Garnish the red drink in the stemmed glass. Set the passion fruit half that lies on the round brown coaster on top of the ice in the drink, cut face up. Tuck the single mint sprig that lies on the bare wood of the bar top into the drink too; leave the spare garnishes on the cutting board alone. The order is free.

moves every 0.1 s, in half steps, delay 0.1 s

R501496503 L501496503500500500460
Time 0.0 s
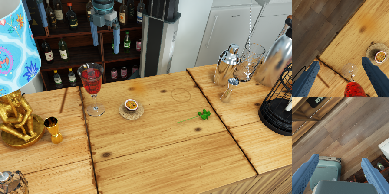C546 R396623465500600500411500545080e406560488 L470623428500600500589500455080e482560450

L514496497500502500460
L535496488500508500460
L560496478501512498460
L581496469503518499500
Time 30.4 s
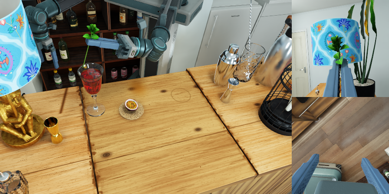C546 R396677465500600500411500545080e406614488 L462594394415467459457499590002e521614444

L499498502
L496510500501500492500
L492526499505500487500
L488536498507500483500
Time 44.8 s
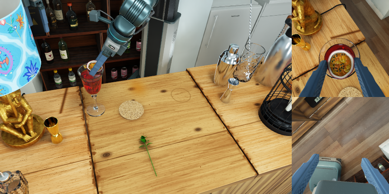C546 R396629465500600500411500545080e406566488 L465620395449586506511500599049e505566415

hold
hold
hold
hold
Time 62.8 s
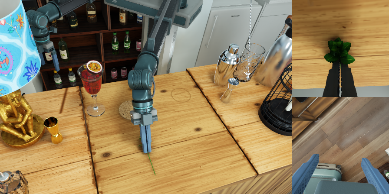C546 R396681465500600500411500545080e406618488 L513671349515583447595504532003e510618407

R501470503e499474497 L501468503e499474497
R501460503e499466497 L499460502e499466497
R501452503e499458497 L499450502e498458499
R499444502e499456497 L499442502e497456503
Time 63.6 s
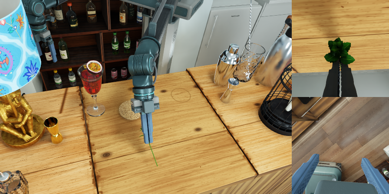C546 R396665465500600500411500545080e406601488 L513654349515582445595504532003e510601407

R501438503e499456497 L501442503e498456499
R499438502e499456497 L501444503e501456498
R499436502e499456497 L501440503e500456500
R499436502e499456497 L501440503e497456501
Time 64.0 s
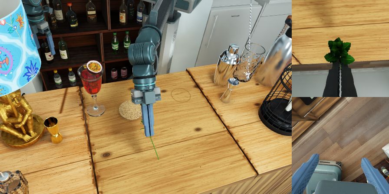C546 R396655465500600500411500545080e406591488 L513644349515582445595504532003e510591407

R501436503e499456497 L499440502e498456499
R501438503e499456497 L499442502e499456497
R501438503e499454497 L499442502e499454497
R501436503e499454497 L501440503e500454500
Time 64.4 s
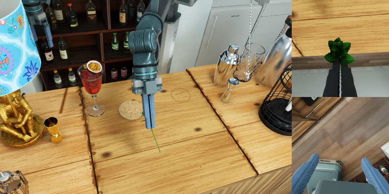C546 R396645465500600500411500545080e406581488 L512634349515582445595504532003e510581407

R501438503e499456497 L501442503e501456498
R499438502e499456497 L501442503e499456497
R499436502e499456497 L501440503e498456499
R499438502e499454497 L501442503e499454497
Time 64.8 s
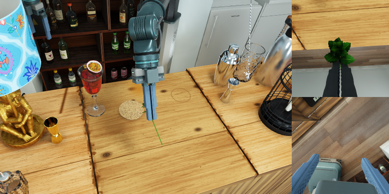C546 R396635465500600500411500545080e406571488 L513624349515582445595504532003e510571408

R501438503e499456497 L499442502e499456497
R501438503e499456497 L499444502e499456497
R501442503e499456497 L499446502e500456496
R499452502e499456497 L501454503e501456492
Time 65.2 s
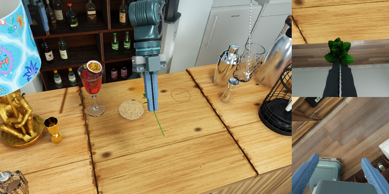C546 R396625465500600500411500545080e407561488 L512614349515582445595504532003e510561407

R499462502e499468497 L501466503e501468492
R501478503e499482497 L501478503e500482496
R501492503
hold
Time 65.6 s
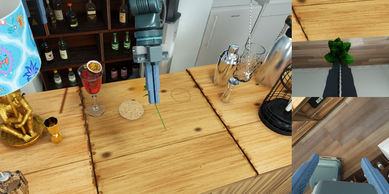C546 R396619465500600500411500545080e407556488 L513609349515583447595503532003e510556407

hold
hold
L492498510502494507500
L485502516503490514500
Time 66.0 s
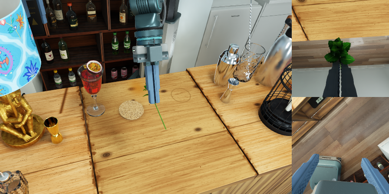C546 R396619465500600500411500545080e407556488 L512609349515583447595504532003e510556407

L476504523503484520500
L472506528505480526500
L469506531506478528500
L469506529506478530500
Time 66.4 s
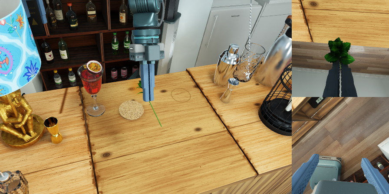C546 R396619465500600500411500545080e407556488 L507611354507587451588517544003e509556409

L468504528506478530500
L470502527507476531500
L468500526507476531500
L468498526508478529500
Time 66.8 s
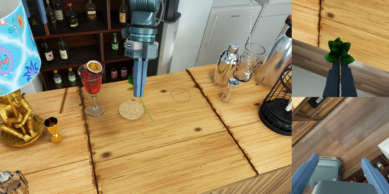C546 R396620465500600500411500545080e407557488 L500613360494590456571535561003e510557411

L468496528508478529500
L470494527508478529500
L470492527508478529500
L470490527508478529500
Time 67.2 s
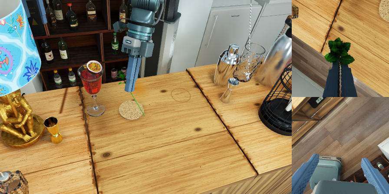C546 R396620465500600500411500545080e406557488 L494613364484590459554543572003e511557415

L469490524508478529500
L469488524510478530500
L470486523510478530500
L472484523511478528500
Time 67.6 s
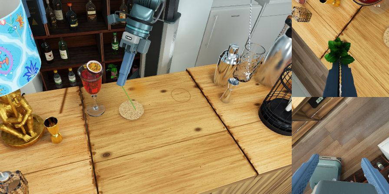C546 R396620465500600500411500545080e406557488 L487612369471588462532547583003e512557418

L470482523511476528500
L470480523511478528500
L470478523510478530500
L470476523510478530500
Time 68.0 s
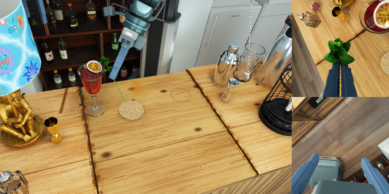C546 R396620465500600500411500545080e406557488 L481609373460584462507544590003e513557422

L470476523511478528500
L471476521511478528500
L471474521511478528500
L471472521511478528500
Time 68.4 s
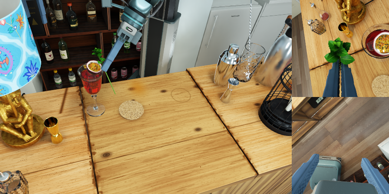C546 R396620465500600500411500545080e406557488 L474605378450577461484536592003e513557427

L470470523511478528500
L470470523513478528500
L472470523513478528500
L474470524513478528500
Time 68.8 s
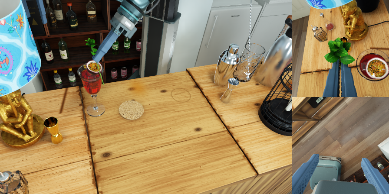C546 R396620465500600500411500545080e406557488 L468600382441569459463522590003e512557433

L474470524513480527500
L473474526514482525500
L469482524512488518500
L465494523512496509500
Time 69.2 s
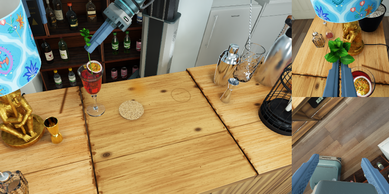C546 R396620465500600500411500545080e406557488 L462596387435562456447504585003e510557438

L469508518510504497500
L476516512508508490500
L481518510506510490500
L486514508506508490500
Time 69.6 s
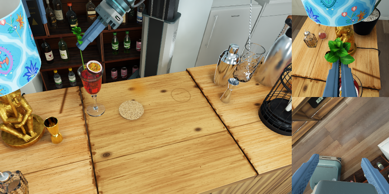C546 R396620465500600500411500545080e406557488 L455599390435567464451500587003e504557436

L493506506503504493500
hold
L503496503
hold
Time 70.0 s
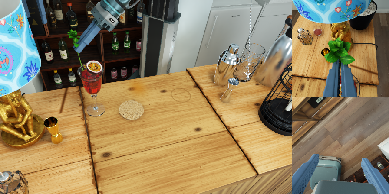C546 R396620465500600500411500545080e406557488 L454600390437569465452500588003e503557436

hold
hold
R501500503 L501498503
R501512503e499516497 L501512503e499516497
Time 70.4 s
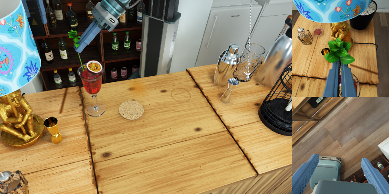C546 R396620465500600500411500545080e406557488 L454601390437569466452500588003e503557435

R501528503e499532497 L501528503e499532497
R500544500e499542497 L499544502e496542494
R500554500e499546497 L499554502e494546493
R501554503e499546497 L499552502e494546493
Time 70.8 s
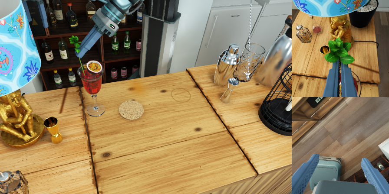C546 R396627465500600500411500545080e406565488 L454608390437570466452500588003e502565435

R501554503e500544500 L501548503e497544497
R501552503e499546497 L501544503e501546498
R501542503e499544497 L501536503e504544500
R501524503e499530497 L501518503e504530500
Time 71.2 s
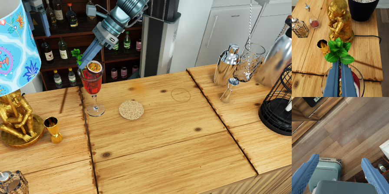C546 R396638465500600500411500545080e407575488 L454619390437570466452500588003e502575435

hold
hold
L501494503500500500540
R499496502 L501496503500500500540
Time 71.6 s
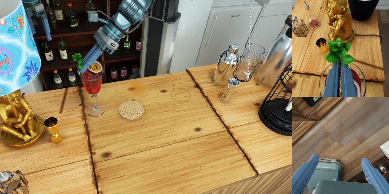C546 R396639465500600500411500545080e407576488 L454620390437569466452500588003e503576435

L501496503500500500540
L501496503500500500540
L501496503500500500540
L499496502500500500540
